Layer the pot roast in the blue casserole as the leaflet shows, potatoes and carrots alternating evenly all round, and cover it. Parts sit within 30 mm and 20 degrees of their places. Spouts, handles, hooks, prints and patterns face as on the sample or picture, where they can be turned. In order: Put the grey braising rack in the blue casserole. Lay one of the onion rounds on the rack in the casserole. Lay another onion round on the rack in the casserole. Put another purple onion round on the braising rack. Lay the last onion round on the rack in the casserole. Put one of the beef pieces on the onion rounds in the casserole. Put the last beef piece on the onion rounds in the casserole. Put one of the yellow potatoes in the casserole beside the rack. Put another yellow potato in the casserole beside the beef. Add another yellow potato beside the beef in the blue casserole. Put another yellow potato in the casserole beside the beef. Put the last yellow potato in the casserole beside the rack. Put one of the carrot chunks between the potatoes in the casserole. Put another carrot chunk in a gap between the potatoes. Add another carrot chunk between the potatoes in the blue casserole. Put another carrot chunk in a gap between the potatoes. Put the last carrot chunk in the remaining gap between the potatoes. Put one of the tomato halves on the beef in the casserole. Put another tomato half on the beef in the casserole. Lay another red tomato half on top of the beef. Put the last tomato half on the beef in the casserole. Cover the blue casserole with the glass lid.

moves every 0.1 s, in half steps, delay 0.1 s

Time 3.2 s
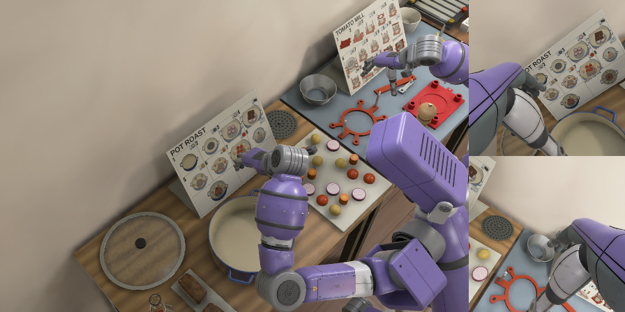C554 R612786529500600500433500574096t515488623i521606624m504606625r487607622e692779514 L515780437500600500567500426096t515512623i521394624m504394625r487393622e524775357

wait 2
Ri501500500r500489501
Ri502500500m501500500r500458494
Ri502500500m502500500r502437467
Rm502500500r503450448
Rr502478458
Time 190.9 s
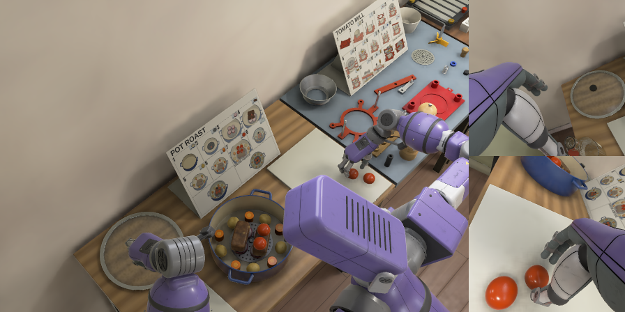C554 R600854491500600500407500462047t515515625i524578626m507577625r490540566e666783451 L456757365500600500581500441096t515512623i523394624m506394625r490460567e477765302

R500520500
hold
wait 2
Rt500506500i500494500m500495500
hold
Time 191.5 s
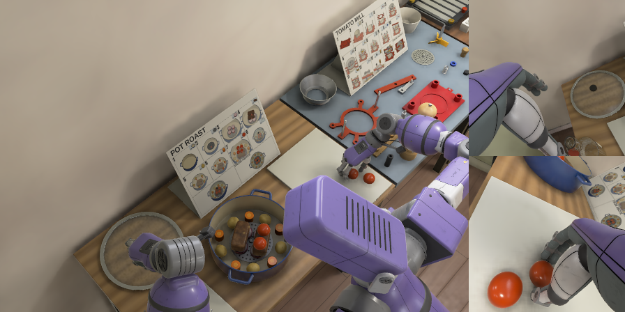C554 R599857491500600500407500462047t515515625i524577626m507577625r490540566e665783452 L456757365500600500581500441096t515512623i523394624m506394625r490460567e477765302

Rm500495500
Rt500505500i499494500m500495500
Rt499505500i499494500m500495500
Rt499506500i500494500m500495500
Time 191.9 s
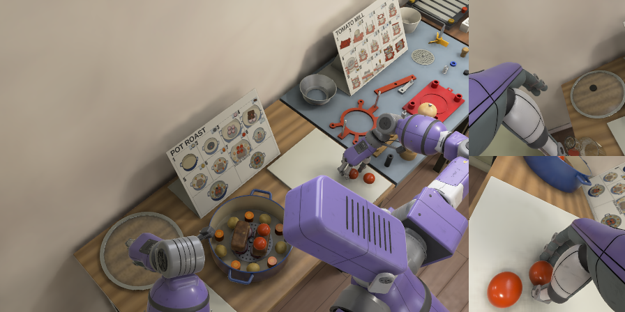C554 R599857491500600500407500462037t516519625i524572626m507571625r490540566e665783452 L456757365500600500581500441096t515512623i523394624m506394625r490460567e477765302

Rt500503499i500497499m500499499
Rt500508498i500496499m499498499r500500499
Rt500510498i499496499m499497499r500500497
hold
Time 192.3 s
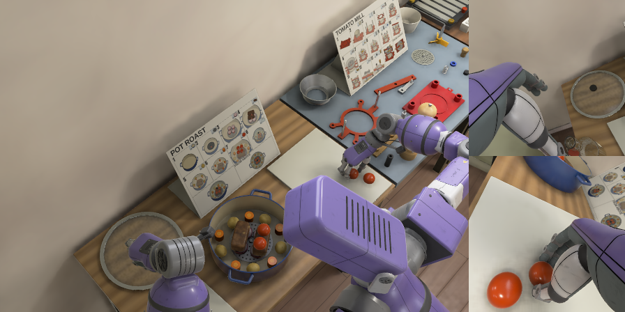C554 R599857491500600500407500462034t515521625i524570626m507570625r490540566e665783452 L456757365500600500581500441096t515512623i523394624m506394625r490460567e477765302

R498488498t501508499i499495499m500496499r500500497
R495466497r500500497
R487450493
R480448488r500500497
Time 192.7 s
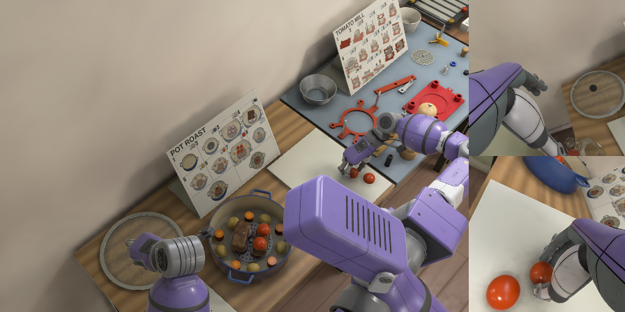C554 R599854491500600500407500462032t515522625i524570626m506569625r490540562e666783451 L456757365500600500581500441096t515512623i523394624m506394625r490460567e477765302

R482462488498500500500
R491482494
Rr500501498
hold
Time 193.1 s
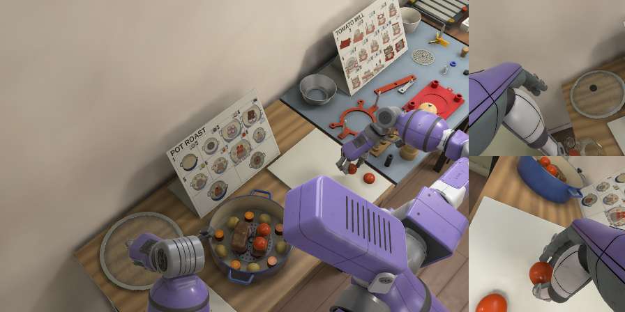C554 R596846489500600500407500462032t515522625i524569626m506569625r490540559e666782450 L456757365500600500581500441096t515512623i523394624m506394625r490460567e477765302

hold
R480484489
R460468477
R438460464
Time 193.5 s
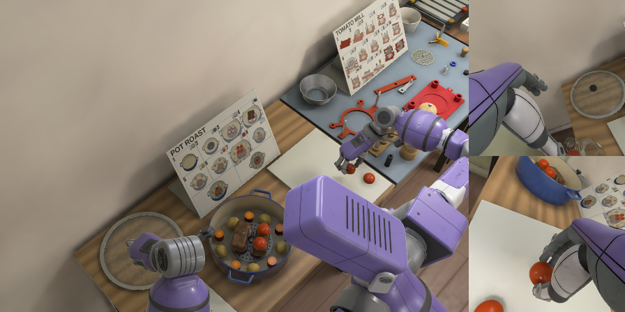C554 R593844487500600500407500462032t515522625i524569626m506569625r490541558e666782451 L456757365500600500581500441096t515512623i523394624m506394625r490460567e477765302

R422462454e481494520
R413470448e474492527
R410476446e466486534
R408484445e457480540
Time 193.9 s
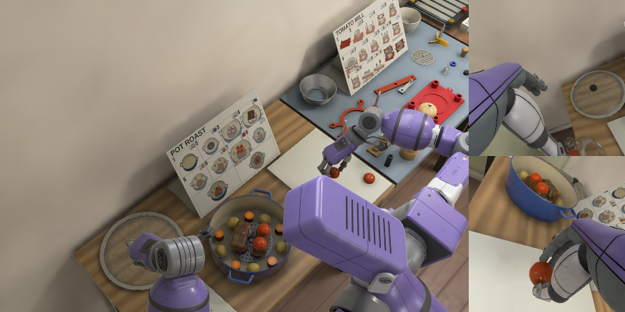C554 R576836478500600500407500462032t515522625i524569626m506569625r490541558e662780455 L456757365500600500581500441096t515512623i523394624m506394625r490460567e477765302

R406490443
R408492445
R408496445
R408500445
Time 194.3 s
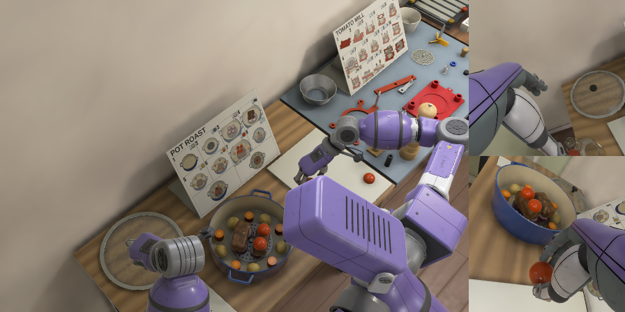C554 R558834467501600500407501462032t515522625i524569626m506569625r490541558e651775464 L456757365500600500581500441096t515512623i523394624m506394625r490460567e477765302

R406502445e409474542
R406502445e402472536
R406502445e395474530
R410508446e395478520
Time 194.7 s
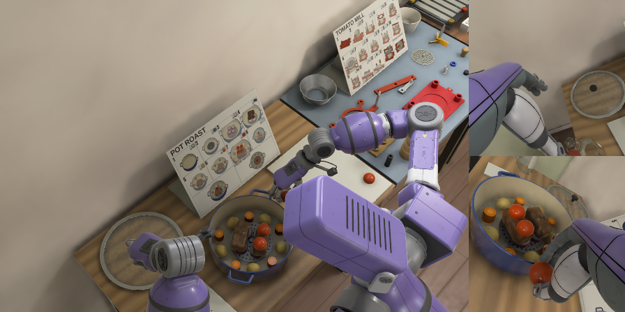C554 R536835453501600500408501462032t515522625i524569626m506569625r490541558e631770473 L456757365500600500581500441096t515512623i523394624m506394625r490460567e477765302

R409510447e391482513
R408514445e388486506
R411520446e388494496
R422528454
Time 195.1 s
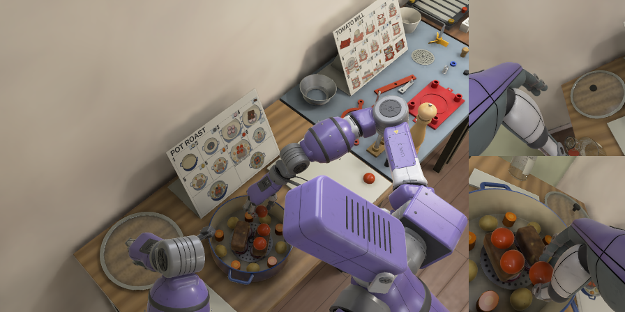C554 R516837441501600500408500462032t515522625i524569626m506569625r490541558e607766476 L456757365500600500581500441096t515512623i523394624m506394625r490460567e477765302

R438534464
R460532477
R481528492
R494516499
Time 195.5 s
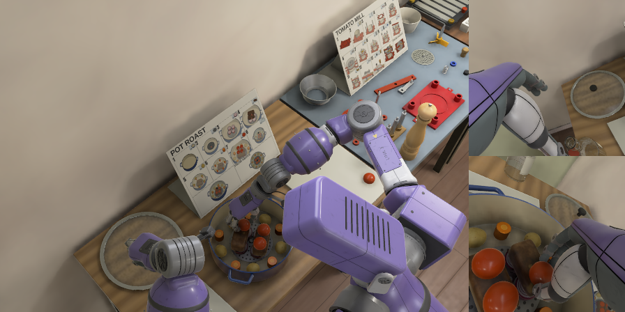C554 R505844435501600500407501462032t515522625i524569626m506569625r490541558e590768474 L456757365500600500581500441096t515512623i523394624m506394625r490460567e477765302

hold
hold
R500500500t501506499i500497499m500498499r500501500
Rt500502500i500499500m500499500
R500498500t500499500i500501500m500501500r500499500
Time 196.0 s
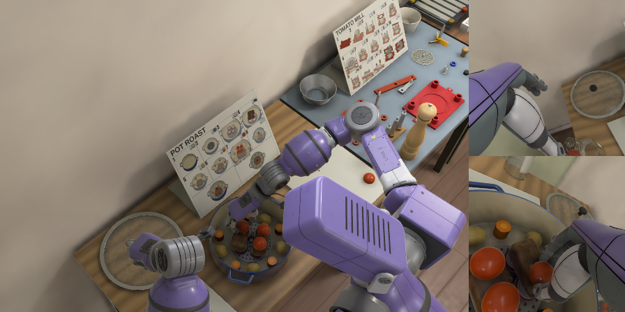C554 R504845435500600500407500462032t515522625i524570625m506569625r490542557e589769474 L456757365500600500581500441096t515512623i523394624m506394625r490460567e477765302

R502494500t500499500i500501500m500501500r500499500
R507482504t500498500i500502500m500502500
R517470508t500498500i500503500m500503500
R541464519t500495500i500506500m500506500r500500501
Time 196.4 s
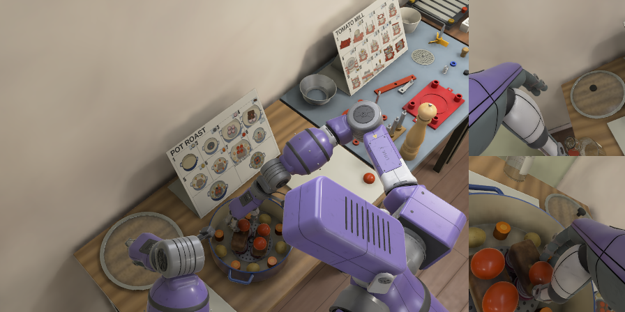C554 R505843435500600500407500462036t515520625i524571626m506571625r490541557e590768474 L456757365500600500581500441096t515512623i523394624m506394625r490460567e477765302

R567464531500502500500i500506500m500506500r500499505e581482514
R585472541500504500500t500497500r500499506e603486506
R593482545500504500500r500499506
R598492546500504498500r500500504
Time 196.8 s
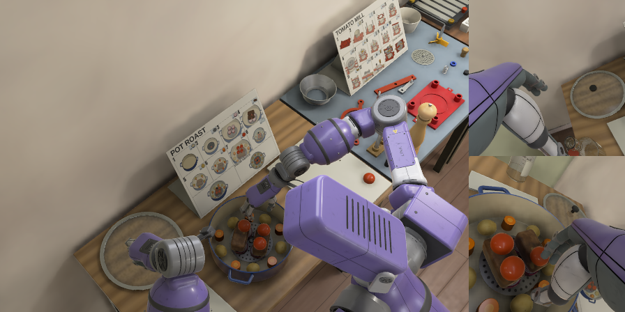C554 R520836442499600500407499464047t515515625i524578626m506577625r490540563e606765476 L456757365500600500581500441096t515512623i523394624m506394625r490460567e477765302

R598494546500504498500
R597496546500504500500
R598498548500504500500
R597500546500504498500t500501500
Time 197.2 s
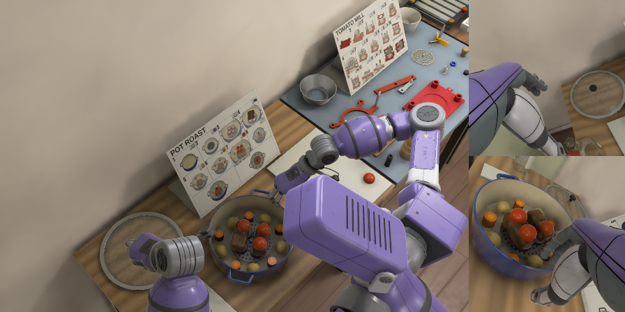C554 R539834451499600500406499467048t515515625i524578626m506578625r490540566e632770473 L456757365500600500581500441096t515512623i523394624m506394625r490460567e477765301

R596502548498506498500
R598502548498506498500e593536440
R598502548500506498500e586544435
R597502546e576538435
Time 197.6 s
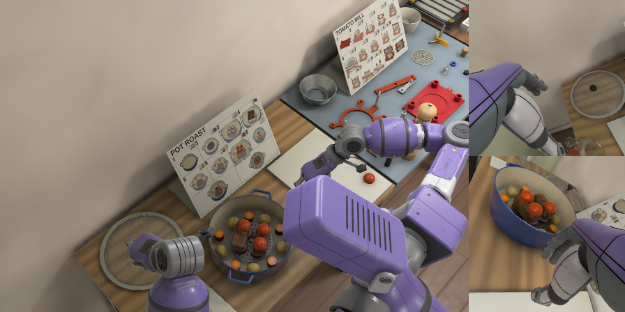C554 R562835462499600500404499471047t515516625i524578626m506578625r490540566e654777462 L456757365500600500581500441096t515512623i523394624m506394625r490460567e477765302

R596502548500504498500e563530436
R598502548500506498500e552526438
R598502550500506498500e543526442
R596506548500504498500
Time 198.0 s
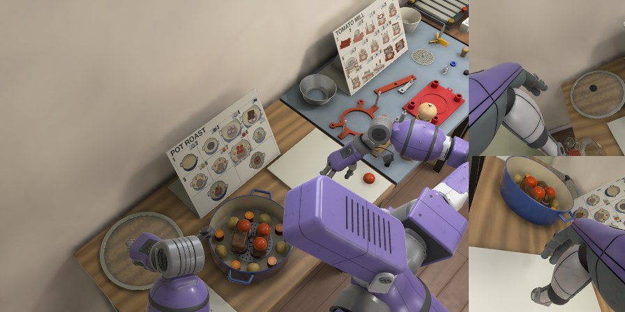C554 R583835472499600500403499474047t515516625i524578626m506578625r490540566e669784447 L456757365500600500581500441096t515512623i523394624m506394625r490460567e477765302

R596508548500504498500
R596510548498504498500e520510465
R593512545498504498500e514512472
R572518536
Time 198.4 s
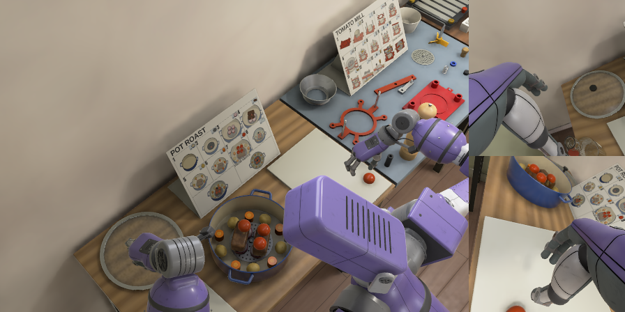C554 R604837482499600500403499477047t515516625i524578626m506578625r490540566e675788437 L456757365500600500581500441096t515512623i523394624m506394625r490460567e477765302

R548520525500502498500
R524514513
hold
hold
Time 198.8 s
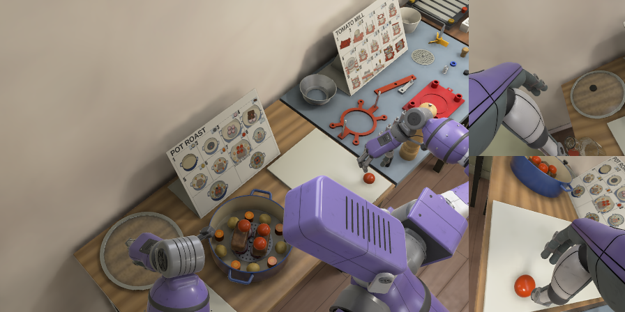C554 R613840486500600500402500478047t515516625i524578626m506578625r490540566e676789435 L456757365500600500581500441096t515512623i523394624m506394625r490460567e477765302

hold
hold
R500524500
R500548500
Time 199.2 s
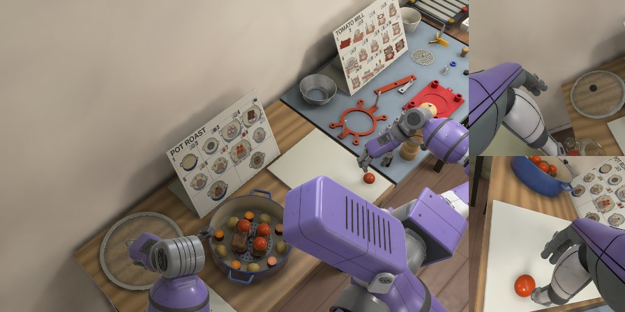C554 R613840486500600500402500478047t515516625i524578626m506578625r490540566e676789435 L456757365500600500581500441096t515512623i523394624m506394625r490460567e477765302

R500564500e496516499
R500568502502502502500
R500554500
R500536500500500500500
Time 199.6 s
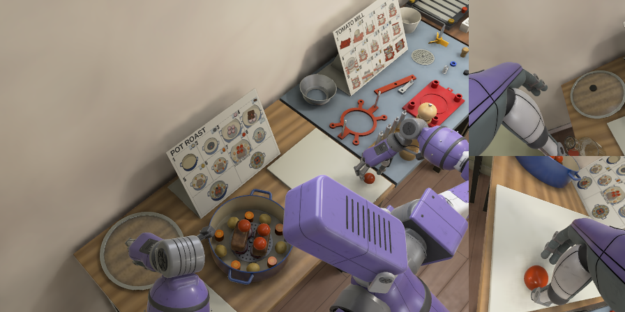C554 R613852486500600500402500479047t515516625i524578626m506578625r490540566e675791435 L456757365500600500581500441096t515512623i523394624m506394625r490460567e477765302

R500516500
hold
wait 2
Rt500505500i500494500m500495500
hold
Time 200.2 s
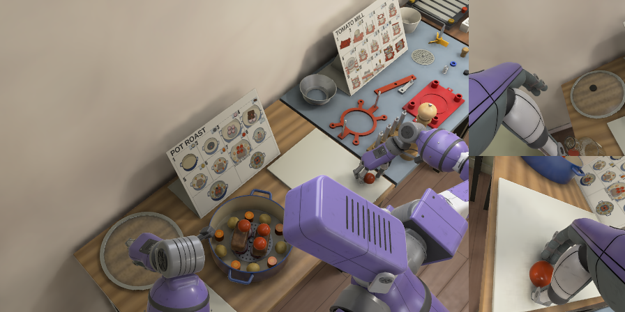C554 R613857486500600500402500479047t515516625i524578626m506578625r490540566e675792436 L456757365500600500581500441096t515512623i523394624m506394625r490460567e477765302

Rt500505500i500494500m500495500
R500502500t500505500i500494500m500495500
Rt500505500i500494500m500495500
Rt500501500i500499500m500495500
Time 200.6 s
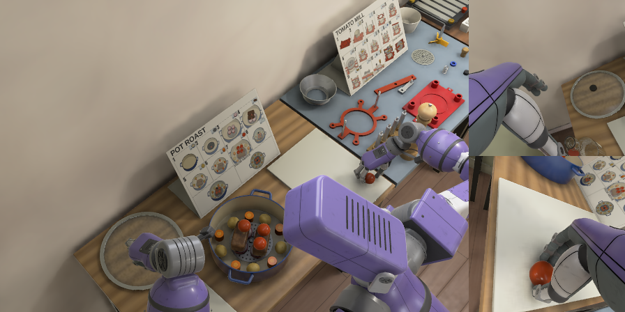C554 R613857486500600500402500479036t515520625i524571626m506572625r490540566e675792436 L456757365500600500581500441096t515512623i523394624m506394625r490460567e477765302

Rt501505499i499497499m500499499
R500502500t501510498i499496499m500498499r500500498
R498488500r500500497
R493464496i500495499m500497499
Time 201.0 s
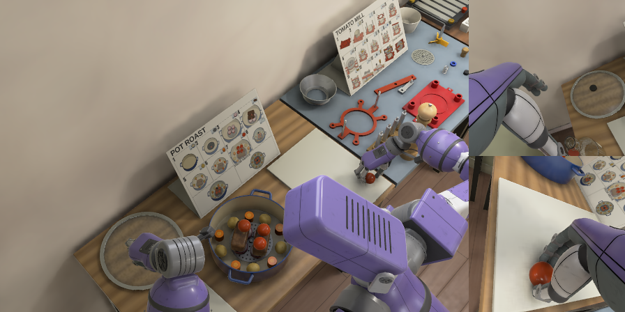C554 R613857486500600500402500479034t515521625i524570626m506570625r490540565e675792436 L456757365500600500581500441096t515512623i523394624m506394625r490460567e477765302

R486448491m500496499r500500497
R480448488r500500497
R482462490
R491484494i499495499r500501497
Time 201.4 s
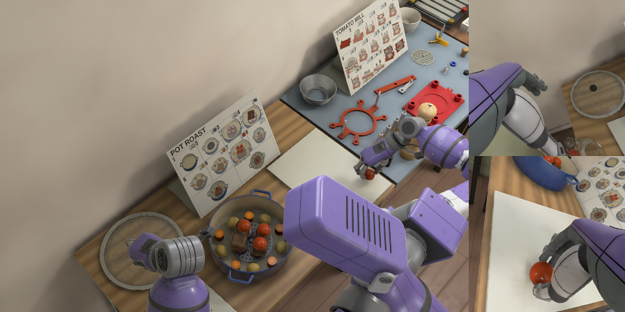C554 R610848485500600500402500479032t515522625i524569626m506570625r490540561e676790435 L456757365500600500581500441096t515512623i523394624m506394625r490460567e477765302

R496496499500500500500e501508496
Re498510500
R500500500r500501499
hold
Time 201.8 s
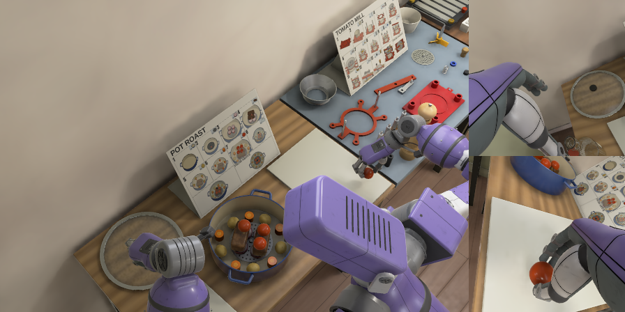C554 R609846484500600500402500479032t515522625i524569626m506570625r490541558e676790435 L456757365500600500581500441096t515512623i523394624m506394625r490460567e477765302

R489492494
R471476483
R447462470
R425460459
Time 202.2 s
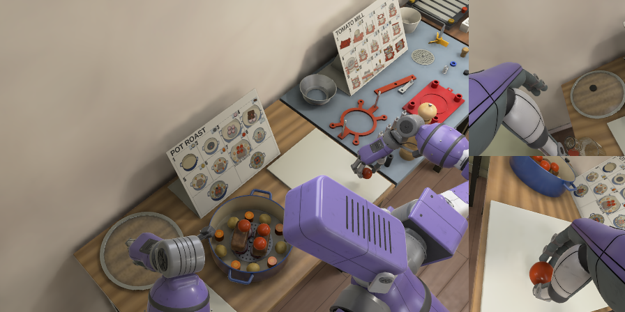C554 R607844483500600500402500479032t515522625i524569626m506570625r490542558e676790435 L456757365500600500581500441096t515512623i523394624m506394625r490460567e477765302

R411466450e483488531
R405474447e477490538
R403482446e469482549
R401488446e461476557
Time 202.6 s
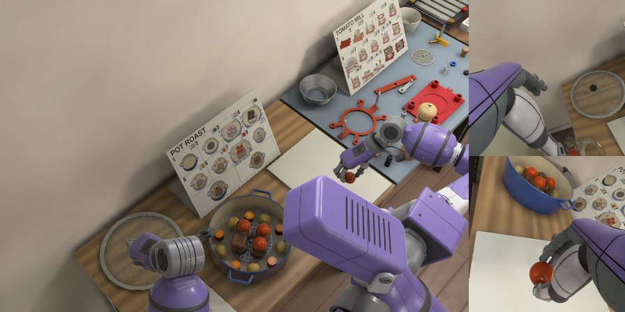C554 R591837474500600500402500479032t515522625i524569626m506570625r490542558e673787441 L456757365500600500581500441096t515512623i523394624m506394625r490460567e477765302

R404494444e450474563
R402496444e438468568
R404498444e425466570
R401498446
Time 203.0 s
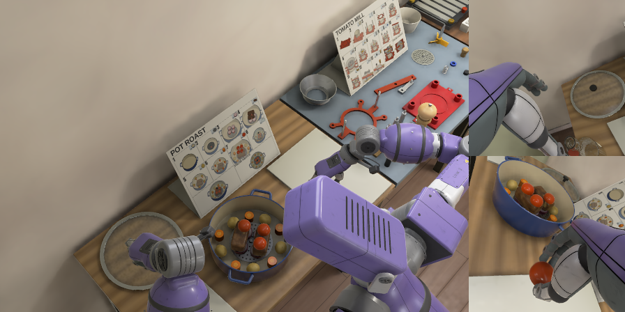C554 R567834461501600500402501479032t515522625i524569626m506570625r490542558e662780455 L456757365500600500581500441096t515512623i523394624m506394625r490460567e477765302

R401500446
R400500443
R401500446e376462553
R401502446e369462539
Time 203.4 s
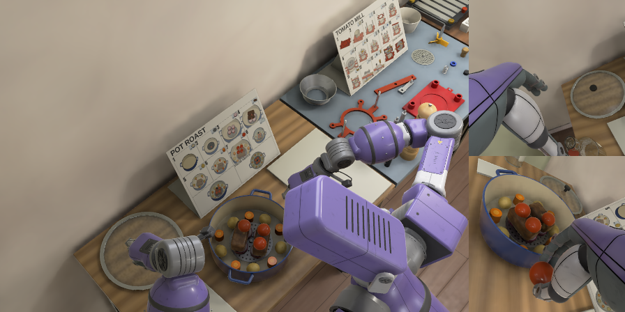C554 R546834449501600500402501479032t515522625i524569626m506570625r490542558e640772470 L456757365500600500581500441096t515512623i523394624m506394625r490460567e477765302

R401502446
R401506446
R399510445
R401516448e373498491
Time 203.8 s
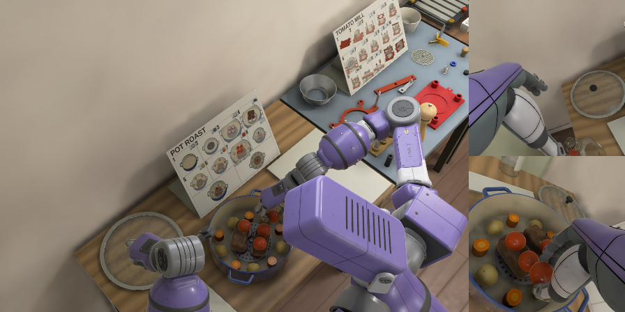C554 R527835438501600500402501478032t515522625i524569626m506570625r490542558e612766476 L456757365500600500581500441096t515512623i523394624m506394625r490460567e477765302

R408524451
R423532459
R445538472
R470534487
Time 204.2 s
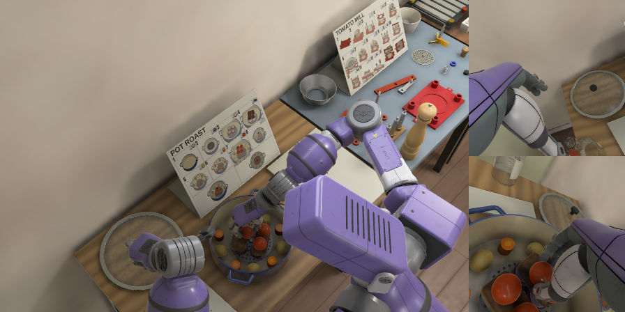C554 R505840425501600500402501478032t515522625i524569626m506570625r490542558e587768473 L456757365500600500581500441096t515512623i523394624m506394625r490460567e477765302

R488526497
R498512502
hold
hold
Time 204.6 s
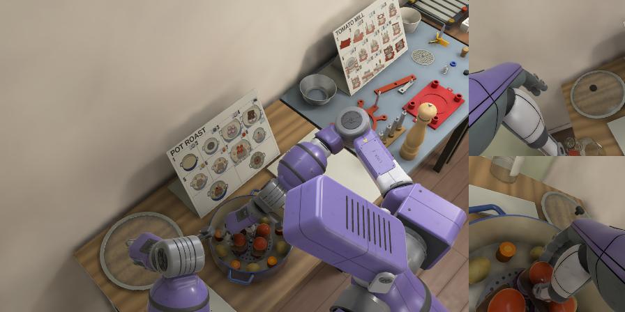C554 R501845423500600500402500479032t515522625i524569626m506569625r490542558e582772471 L456757365500600500581500441096t515512623i523394624m506394625r490460567e477765302

hold
Rt501506499i500497499m500498499 Lt500497501i500506501m500503500
Rt500502500i500499500m500499500 Lt500492501i500511501m500508500
Rt500499500i500501500m500501500 Lt500488501i501514501m500512500
Rt500499500i500501500m500501500 Lt500488500i501512500m500512500
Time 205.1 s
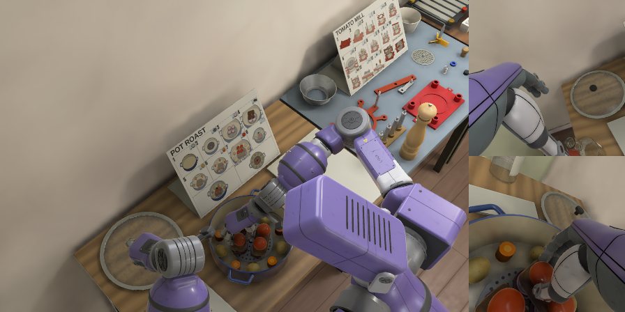C554 R501845424500600500402500479033t515521625i524570626m506570625r490542558e582772471 L456757365500600500581500441090t515507624i523404626m506399625r490460567e477765302

Rt500498500i500502500m500502500 Lt500489500i500511500m500512500
Rt500498500i500503500m500503500 Lt500488500i500511500m500512500
Rt500496500i500506500m500505500r500500501 Lt500486500i500510500m500512500
Rt500497500i500504500r500499504 Li500505500m500510500
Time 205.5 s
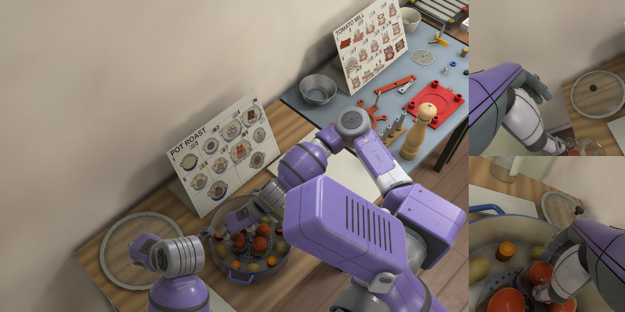C554 R501845424500600500402500479039t515519625i524573626m506573625r490542558e582772471 L456757365500600500581500441060t515491624i524418626m506415625r490460567e477765302

Rt500499500r500499505 Lt500496500i500503500m500505500
Rr500499505 Lt500502500i500501500m501500500
Rr500499504 Lt500493499i500506499m500504499r500499499
Ri499500500 Lt500499500i500501500m500501500
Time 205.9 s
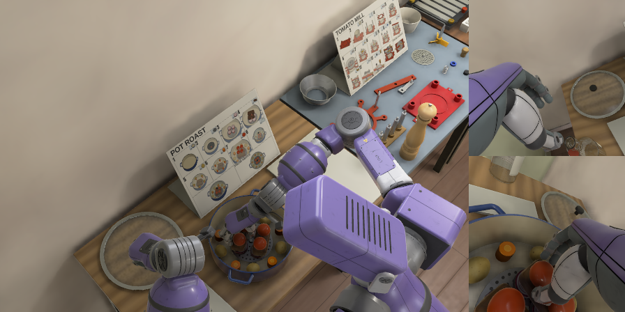C554 R501845424500600500402500479044t515517625i524576626m506576625r490541563e582772471 L456757365500600500581500441049t515486624i524423626m506422625r490460566e477765302

R500496500r500500502 L502502502t500494500i500503500m500504500r500500499
R502472500e500498498 L510514521500496500500t500502500i500498500m500499500r500500501e500496498
R507442506e516458503 L520530541500494500500t500501500r500500501e502490498
R519418516e533438507 L528546559500490500500i500498500e502484502
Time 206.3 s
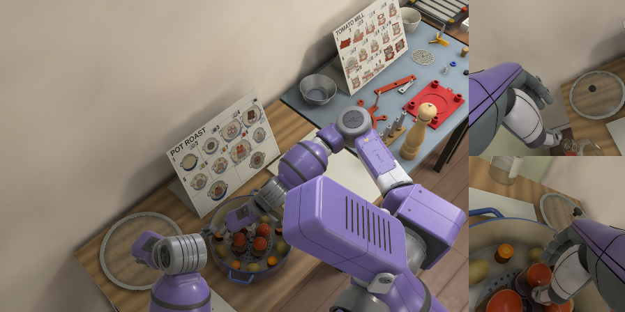C554 R502841424500600500402500479044t515517625i523576626m506576625r490540566e582772472 L457759368500600500582500443042t515482624i524425625m506424625r490460566e477765302

R533406528e556440508 L532558570500486500500e499482512
R551414540e579454513 L530566578500484500500e499480524
R565428551e596472513 L524570579500482500500e495488540
R575446561e609490509 L514572577502480500500e492502556
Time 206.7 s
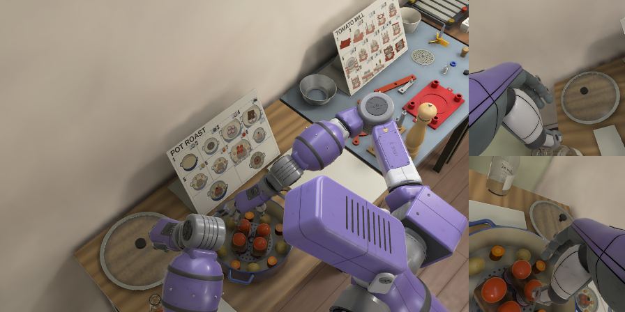C554 R510823431500600500402500479044t515517625i523576626m506576625r490540566e594760474 L463772383500600499587500451045t515483624i524423625m506423625r490459566e477761305

R584458567e618504503 L508576577502478500500
R587472570e619522497 L498578573500476500500
R589482572e619528489 L491580570500474500500
R589492572 L480580565502474500500
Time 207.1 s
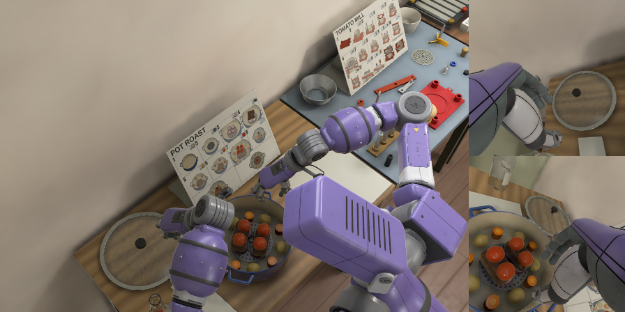C554 R528814445499600500402499479044t515517625i523576626m506576625r490540566e619760475 L464788399500600499594500467045t515483624i524423625m506423625r490459566e475763318

R589498571 L468582561502476500500
R589500572 L458580554500476500500
R588502574 L451580549500476500500
R589502572 L442580543500476502500
